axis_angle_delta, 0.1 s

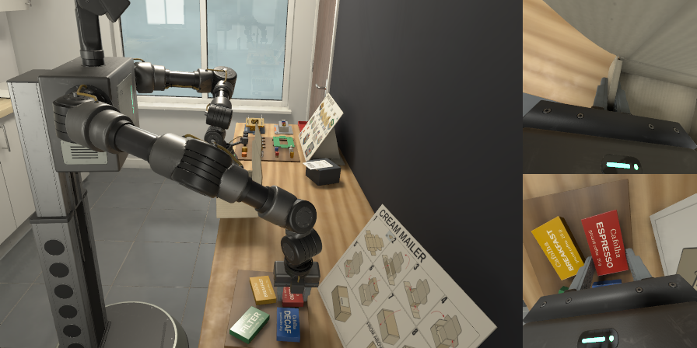R 601 -435 26, 2 28 -96, 100 -9 0, 56. L 508 143 93, 50 0 -87, 0 -100 0, 9. Base. Camera 397 -1235 746, 12 90 -41, 99 -11 4

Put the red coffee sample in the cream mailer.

right position: 0.0 0.0 0.0; rotation: -0.59 -0.80 -0.10 0.1; gripper: 5.0
left position: -0.1 0.0 0.0; rotation: -0.85 -0.53 -0.03 0.2; gripper: 0.0
base: 0.0 0.0 0.0
